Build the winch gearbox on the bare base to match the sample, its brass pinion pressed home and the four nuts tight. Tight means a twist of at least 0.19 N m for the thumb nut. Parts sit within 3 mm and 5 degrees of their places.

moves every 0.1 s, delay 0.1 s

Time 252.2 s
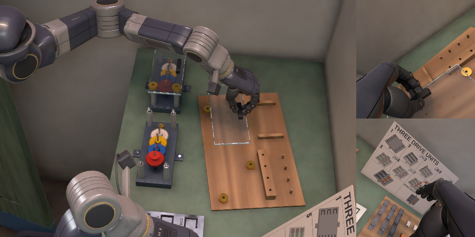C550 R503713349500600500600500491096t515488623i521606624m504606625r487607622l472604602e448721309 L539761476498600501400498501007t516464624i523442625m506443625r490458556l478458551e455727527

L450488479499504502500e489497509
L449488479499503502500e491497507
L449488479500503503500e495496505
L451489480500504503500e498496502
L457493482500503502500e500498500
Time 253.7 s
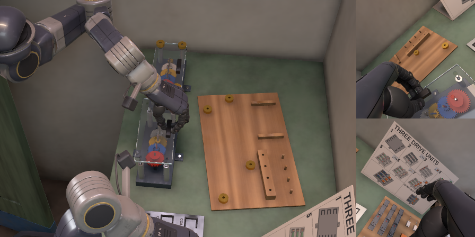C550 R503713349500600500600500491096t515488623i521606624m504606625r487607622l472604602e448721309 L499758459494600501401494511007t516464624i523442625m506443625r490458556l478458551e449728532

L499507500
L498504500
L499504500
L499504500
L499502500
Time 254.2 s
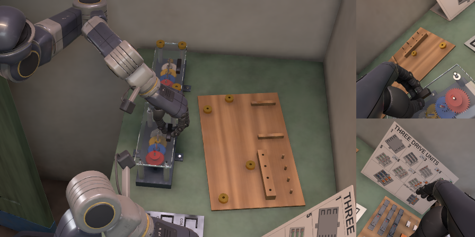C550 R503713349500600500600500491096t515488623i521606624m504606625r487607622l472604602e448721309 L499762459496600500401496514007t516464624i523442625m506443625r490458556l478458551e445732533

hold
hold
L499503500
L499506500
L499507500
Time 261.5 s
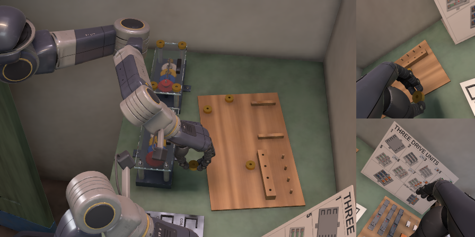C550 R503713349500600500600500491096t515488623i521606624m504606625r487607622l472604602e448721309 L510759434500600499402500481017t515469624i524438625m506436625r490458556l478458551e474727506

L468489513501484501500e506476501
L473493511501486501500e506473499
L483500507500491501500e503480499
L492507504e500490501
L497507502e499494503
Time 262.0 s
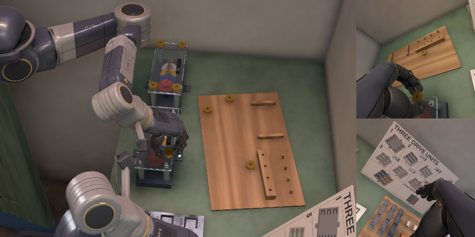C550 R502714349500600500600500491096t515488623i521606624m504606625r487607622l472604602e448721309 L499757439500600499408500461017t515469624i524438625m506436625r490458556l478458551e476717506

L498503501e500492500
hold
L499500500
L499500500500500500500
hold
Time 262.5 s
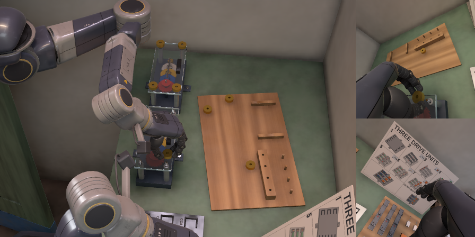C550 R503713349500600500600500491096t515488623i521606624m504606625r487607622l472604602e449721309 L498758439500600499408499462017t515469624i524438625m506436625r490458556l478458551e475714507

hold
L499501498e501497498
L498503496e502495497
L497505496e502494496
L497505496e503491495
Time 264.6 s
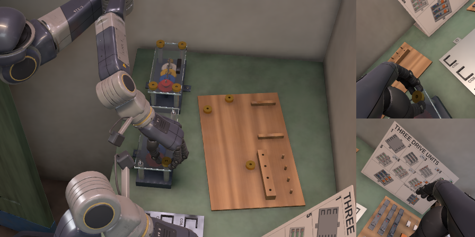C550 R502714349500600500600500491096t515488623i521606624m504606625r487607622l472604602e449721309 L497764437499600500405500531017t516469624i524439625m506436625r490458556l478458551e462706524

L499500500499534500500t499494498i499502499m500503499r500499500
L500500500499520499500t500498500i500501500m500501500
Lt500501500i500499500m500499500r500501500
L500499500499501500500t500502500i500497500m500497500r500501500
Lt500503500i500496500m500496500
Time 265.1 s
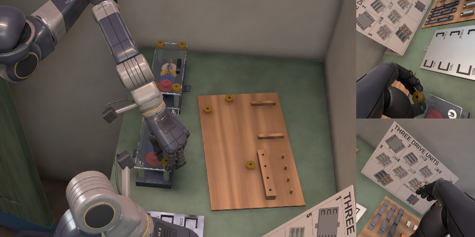C550 R503713349500600500600500491096t515488623i521606624m504606625r487607622l472604602e448721309 L498764437500600500431500572019t516471625i524439625m506436625r490458556l478458551e454702531

L499500500
Li500498500m500499500
Li500498500r500500501l500501501
Lt499501500i500498500r500501504
Ll501502505
Lr500501507l501501504
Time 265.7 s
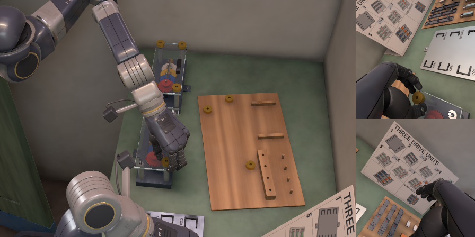C550 R503713349500600500600500491096t515488623i521606624m504606625r487607622l472604602e448721309 L498764437500600499431501572026t516474625i524433625m506433625r491459557l478459551e454703531

Ll501502504
Ll500500504
L499499498m500499500r499500502
L499499490r499500502l500500503
L502499487e513497490
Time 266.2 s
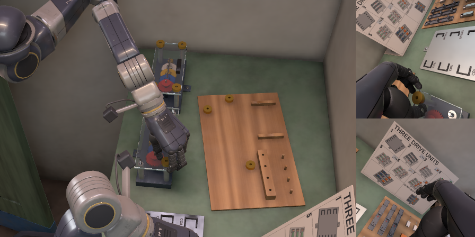C550 R503713349500600500600500491096t515488623i521606624m504606625r487607622l472604602e448721309 L498764437500600499431501572027t515474625i524433625m506433625r490460564l479461558e454703531

L510499499r500500501
L516499513t500494499
L512499520t497491498
L503499520t496489498
L490500513t499495499
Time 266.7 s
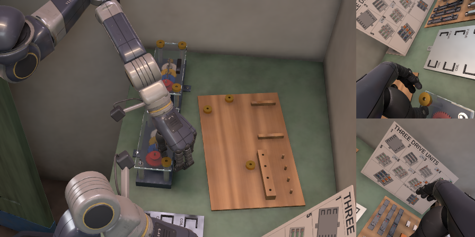C550 R503713349500600500600500491096t515488623i521606624m504606625r487607622l472604602e448721309 L502764440500600499431501572027t515474624i524433625m506432625r490460566l479461560e453703532

L481500504t500501500e491497505
L477499492e501496498
L476500481e511497492
L484500478i499509499
L495500481m501506499
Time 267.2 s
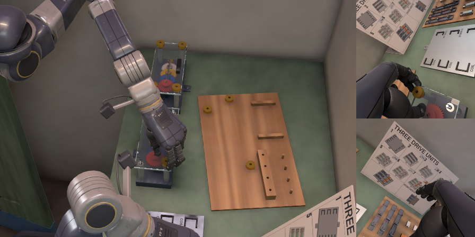C550 R503714349500600500600500491096t515488623i521606624m504606625r487607622l472604602e448721309 L495764439501600499430501572031t515474624i524429626m506427626r490460566l479461560e452702532

L508499488i500501500m500505499
L516500496i500499500m500501500
L520500508
L520500518
L513500523t494497500e486499511
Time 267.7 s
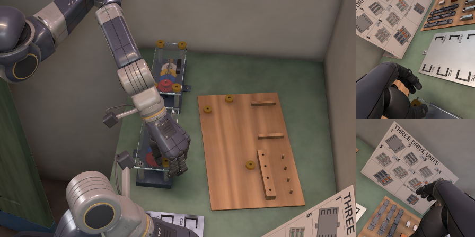C550 R502713349500600500600500491096t515488623i521606624m504606625r487607622l472604602e448721309 L499764435499600499431500572031t523479625i523433625m506432625r490460566l479461560e456703529

L504500521t491492499
L491500513
L482499504t500499500
L477499492
L476500481
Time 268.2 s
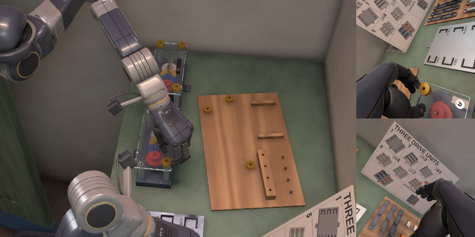C550 R503714349500600500600500491096t515488623i521606624m504606625r487607622l472604602e449721309 L499764442500600499430501572028t514474624i523430626m506432625r490460566l479461560e450702534

L484500478i501508499e518497487
L494500480i500505499
L507500488i500501500m500505499
L516500497m500501500
L521499509i500499500
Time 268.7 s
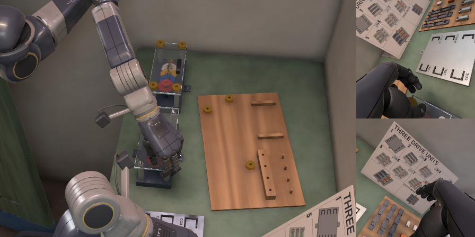C550 R502713349500600500600500491096t515488623i521606624m504606625r487607622l472604602e448721309 L496764433500600499431500572026t515474624i524433625m506433625r490460566l479461560e458702528

L519499518
L513499523
L504500520t491492499e485498511
L490501512t497496499
L481499503t500499500
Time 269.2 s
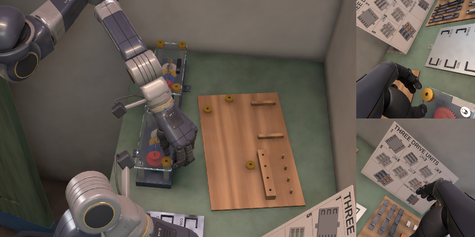C550 R503714349500600500600500491096t515488623i521606624m504606625r487607622l472604602e448721309 L502764442500600499431501572027t514474624i524432625m506432625r490460566l479461560e451702533

L477498492
L477500482t501501500
L484500479i500509499
L494500480
L507500487i500501500m500506498
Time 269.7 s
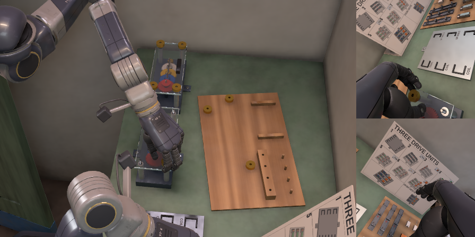C550 R503714349500600500600500491096t515488623i521606624m504606625r487607622l472604602e448721309 L494764436500600499430501572029t515474624i524432625m506428627r490460566l479461560e454702531

L516500496i500499500m500501499e509498493
L521500509
L520499518
L513499523
L503500521t491492499
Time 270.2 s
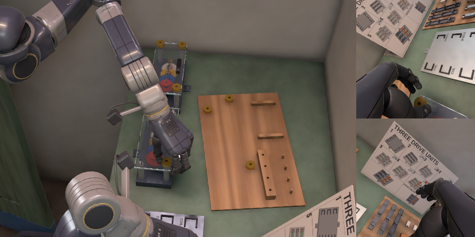C550 R502713349500600500600500491096t515488623i521606624m504606625r487607622l472604602e448721309 L500764436499600499431500572034t522481625i524432625m506432625r490460566l479461560e456702529

L490500513
L482499503t500499500e492496504
L477499491
L476500481
L484500479i500508499
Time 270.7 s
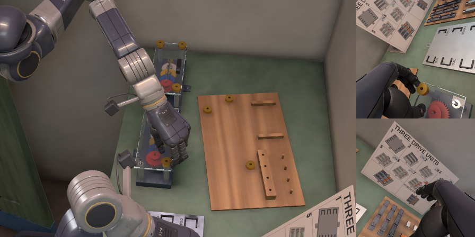C550 R503714349500600500600500491096t515488623i521606624m504606625r487607622l472604602e448721309 L496764440501600499430501572031t515474624i524426626m506429625r490460566l479461560e452702532

L494500480i500505499m501505499
L507500487i500501500m500505499
L516500496m500501500
L521500509e500499499
L520499518e492498506
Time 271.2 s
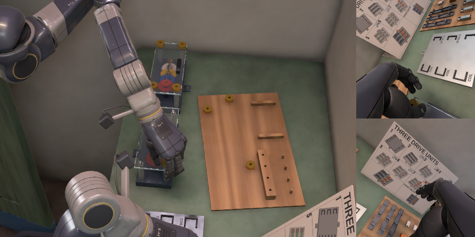C550 R502713349500600500600500491096t515488623i521606624m504606625r487607622l472604602e448721309 L497764433500600499431500572027t515474624i524433625m506433625r490460566l479461560e458703528

L513499523e486500511
L504500522t491492499e483500513
L491500513
L482499504t499499500
L477499491t501500500
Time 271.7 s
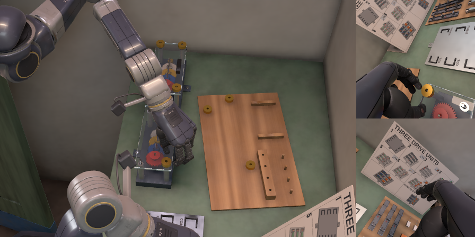C550 R503714349500600500600500491096t515488623i521606624m504606625r487607622l472604602e449721309 L500764442500600499431501572026t514474624i524432625m506433625r490460566l479461560e450702534

L476500481
L483500478i500508499
L492500481
L498500489i500501500m500505499
Li500499500m500501500
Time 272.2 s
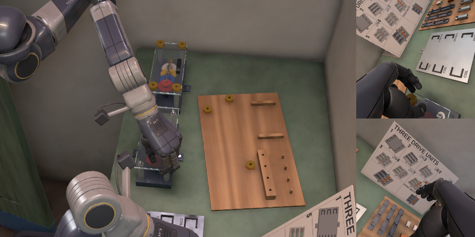C550 R502713349500600500600500491096t515488623i521606624m504606625r487607622l472604602e448721309 L493764434500600499431501572026t515474624i523433625m506432625r490460566l479461560e456703529

hold
hold
L507499499
L516499499e506497495
L520500507
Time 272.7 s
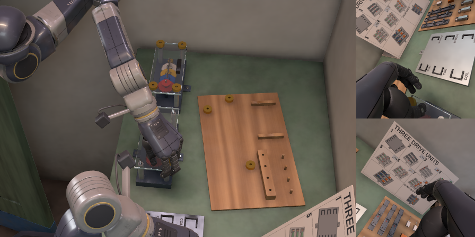C550 R502713349500600500600500491096t515488623i521606624m504606625r487607622l472604602e448721309 L495764433500600499431501572026t515474624i524432625m506433625r490460566l479461560e457703529

L520500517
L514499523t494497499
L506500523
L492500514t495494499
L482499504t499499500
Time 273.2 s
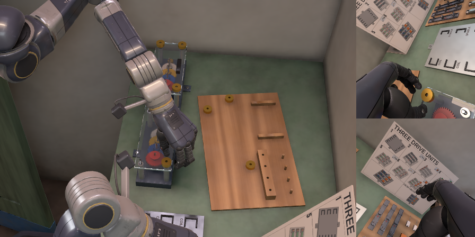C550 R503713349500600500600500491096t515488623i521606624m504606625r487607622l472604602e448721309 L502764441500600499431501572028t515475624i524432625m506433625r490460566l479461560e453703532

L477499492t501500500e500495499
L476500482
L483500479i501508499
L493500480i500506499
L506500487i500501499m500505498
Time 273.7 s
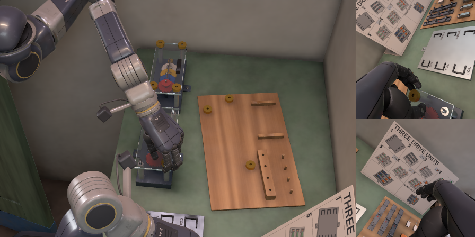C550 R503714349500600500600500491096t515488623i521606624m504606625r487607622l472604602e448721309 L493764435500600499431501572027t515474624i524432625m506430626r490460566l479461560e456702530

L516500495i500499500m500501499
L520500507
L520499517e493499505
L514499523t494498500m500500501e486497511
L505500522t491493499
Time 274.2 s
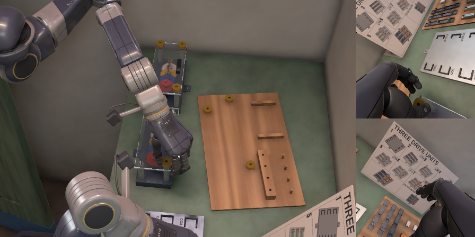C550 R502713349500600500600500491096t515488623i521606624m504606625r487607622l472604602e448721309 L500764436499600499431500572033t524480625i524432625m506432625r490460566l479461560e456702529

L492500514t495494499
L482499505t499498500
L477499493
L476500482t501501501
L483500478t501501500i500508499
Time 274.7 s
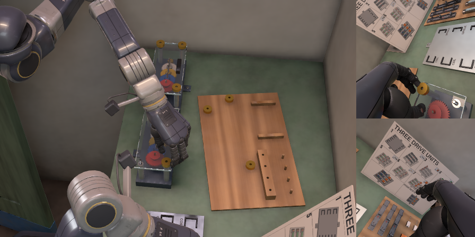C550 R503714349500600500600500491096t515488623i521606624m504606625r487607622l472604602e449721309 L497764441501600499430501572030t514473624i524425626m506433626r490460566l479461560e450702533

L492501479i499506499
L506500487i500501500m501505498e516498487
L516500495
L520500507m500500499
L520500517m500499500
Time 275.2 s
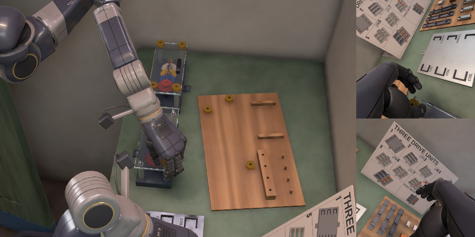C550 R502713349500600500600500491096t515488623i521606624m504606625r487607622l472604602e448721309 L498764433500600499431500572028t517476625i524433625m507433625r490460566l479461560e458702528

L514499523
L505499522t491492499
L491500514t496494499
L482500505t499498500e490496506
L478499492t501500500
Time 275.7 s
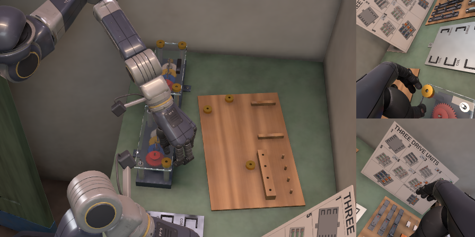C550 R503714349500600500600500491096t515488623i521606624m504606625r487607622l472604602e448721309 L501764442500600499431501572027t514474624i524433625m507432625r490460566l479461560e451703533

L476500482
L482500478t501501500i500508499
L493500480m500505499
L506500487i500501500m500505499
L516500495m500501500e510499492
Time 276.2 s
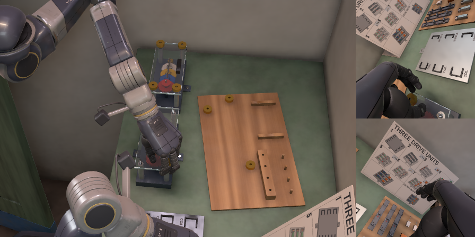C550 R502713349500600500600500491096t515488623i521606624m504606625r487607622l472604602e448721309 L494764434500600499431501572027t515474624i524433626m506431625r490460566l479461560e456702530

L520500507i500499500
L520499518
L514499523
L505500522t491492499
L491500514t496495499
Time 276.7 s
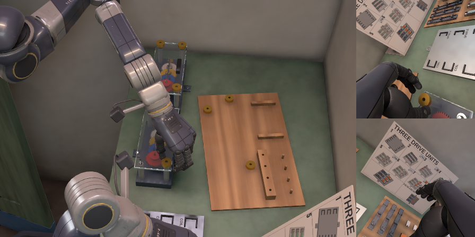C550 R502713349500600500600500491096t515488623i521606624m504606625r487607622l472604602e448721309 L502764440500600499431500572029t516476625i524432626m506432625r490460566l479461560e453703532

L482499505t499499500e489496507
L478499492
L476500481t501501500
L483500478i500508499
L493500480i500506499
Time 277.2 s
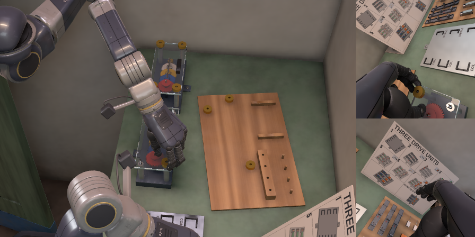C550 R503714349500600500600500491096t515488623i521606624m504606625r487607622l472604602e449721309 L495764439501600499430501572031t514474624i524428626m506428626r490460566l479461560e452702532

L506500487i500501500m500505499
L515500495m500501500
L520500507e501499499
L520499518i500499500e492498506
L514499523t495497500e486499511
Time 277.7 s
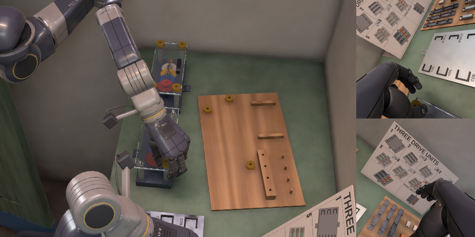C550 R503713349500600500600500491096t515488623i521606624m504606625r487607622l472604602e448721309 L499764434499600499431500572029t520477625i524433626m506433625r490460566l479461560e458703528

L505500522t491492499
L492500514t496494499
L482499505t499499500
L477499492t501500500
L477500483t501501500
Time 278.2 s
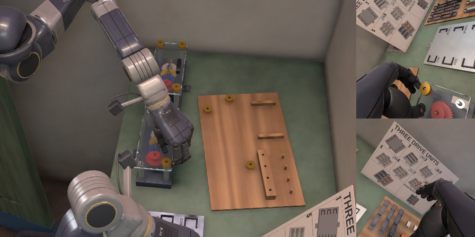C550 R503714349500600500600500491096t515488623i521606624m504606625r487607622l472604602e449721309 L498764442501600499430501572029t514474624i523427626m506432625r490460566l479461560e450702533

L491500486i500508499
L506500494i500507499e511498491
L509500499i500502499m500505498
Li500499500m500502499
Lm500501500
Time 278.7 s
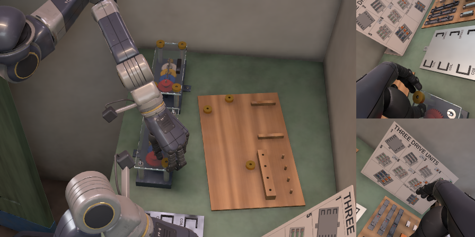C550 R502713349500600500600500491096t515488623i521606624m504606625r487607622l472604602e448721309 L498764437500600499431501572026t515474624i524434625m506433625r490460566l479461560e454702531

Lm500499500
Lt500496500i500504500m500503500
Li500505500m500504500
Lt500496500i500505500
Lt500501500i500505500m500504500
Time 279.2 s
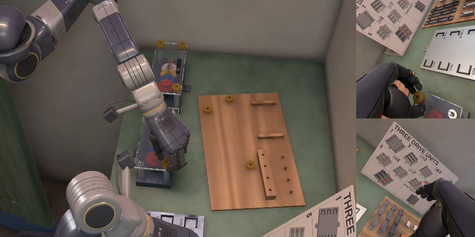C550 R503713349500600500600500491096t515488623i521606624m504606625r487607622l472604602e448721309 L498764438500600499431501572021t515472624i524436625m506436625r490460566l479461560e454702531

Li500505500m500504500
Lt500498500i500501500m499500500
Lt502483496i499506498m500505498r500500498l500499499
Lt503470489i498511495m499510495r500500497l501500497
L499500501500502500500t504463484i497517493m499516492
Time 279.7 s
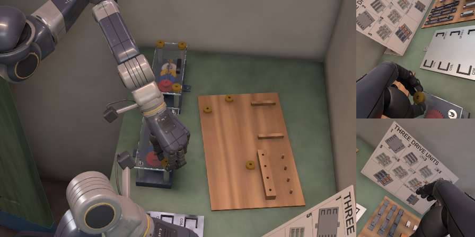C550 R503713349500600500600500491096t515488623i521606624m504606625r487607622l472604602e448721309 L498764438500600499431501572016t515470624i524439625m506438625r490460565l479461558e454702531

L500500500500514500500t504466484r500500497l501499497e499495500
L500499500500527500500t503466485i497518493m500517492r500500497l501499497
L500499500500534499500
L500499500500536499500r500500497l500500498
L500499500500538500500t502466484l500500498
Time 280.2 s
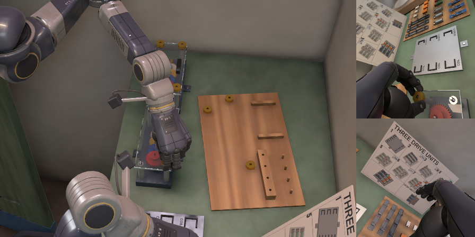C550 R503713349500600500600500491096t515488623i521606624m504606625r487607622l472604602e449721309 L498764438500600500465500594015t517469624i525440625m506439624r490460561l479460555e454705531

L500499500500539500500e517523486
L499499500500539500500r500499498l500499498
L499499500500540500500e525510475
L499499500499540500500
L499499499500539500500t500467485r500499499l500499499e526502470
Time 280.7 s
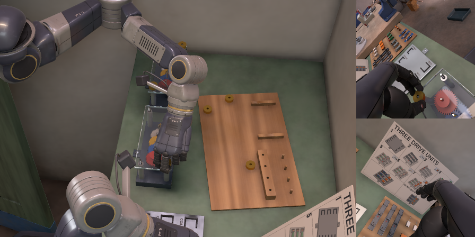C550 R503713349500600500600500491096t515488623i521606624m504606625r487607622l472604602e448721309 L498764438500600499544501590014t518468624i525439625m506439625r490459558l478459552e465717520

L499499500500539500500e526495468
L499499500500539500500e524487468
L499499500500539499500t497466484i496519492m499514493r499499499
L499499500500539499500e519494466
L498499500500539500500t493467484r500499499e517488466
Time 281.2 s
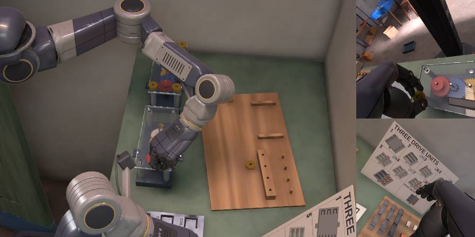C550 R503714349500600500600500491096t515488623i521606624m504606625r487607622l472604602e449721309 L498764438500600499590500544013t521468624i525439626m505441624r490458557l478458551e475713507

L498499500501540500500e514474465
L498499501501540499500e512466465
L497499502500539499500t492469485i496521491m502511494e509473468
L498498502500539500500e505477471
L498498502500539500500t494470487i496521492m501510495e503481475
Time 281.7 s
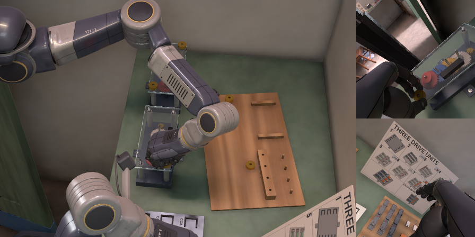C550 R503714349500600500600500491096t515488623i521606624m504606625r487607622l472604602e448721309 L498765437500600499596500472012t521467623i525437626m505442624r490458556l478458551e482701490

L499498503501529499500t495485495i498511497m500505498
L499498504501514499500t498500500i500501500m499499500
Lt497502500i500500499m499496500
L500499504500501500500t496503500i500499499m500494500
L500499504t496503500i499497500m500493501
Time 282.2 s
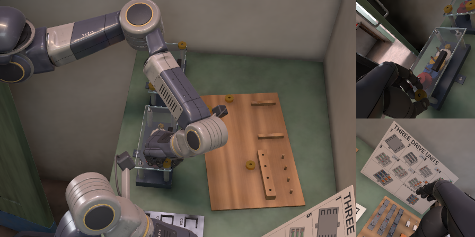C550 R502713349500600500600500491096t515488623i521606624m504606625r487607622l472604602e448721309 L498764437500600500581500441016t524469624i525435626m504442624r490458556l478458551e483696483

Lt495507500i499494500m501490501r500501502l500501502
Lt493507500i499495500m501490501r500501504l500501503
Li499498500m502494501r500503505l501503504
Lt496502501r500501506l501501505
Lt499500501i500501500e501506500
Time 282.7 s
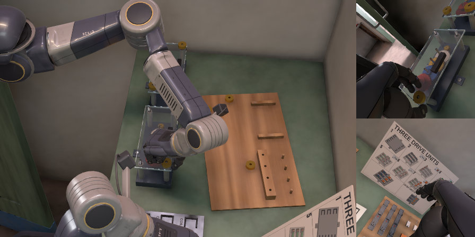C550 R503714349500600500600500491096t515488623i521606624m504606625r487607622l472604602e448721309 L498764438500600500581500441032t516477624i524430626m505430625r490460561l479461555e483696483

Lr500499503l500500503e501512503
L499500501500499500500t500499500r500500502
L499500501500485500500r500500502l500500502
L499500501500467500500
L499500501500457500500
